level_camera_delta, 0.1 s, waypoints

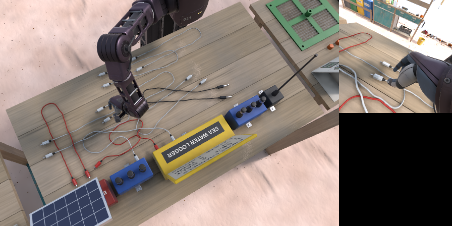R -180 1174 391, -31 93 -21, -55 0 83, 12, tips 13 22 104, 13 57 105, 5 37 62, -8 34 55, -18 33 50. Base. Camera 1231, 5 95 31, 100 -6 0

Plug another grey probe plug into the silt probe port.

R487518489500501500492t501508498i501492498m500499499r500500500l500500499 B500500500
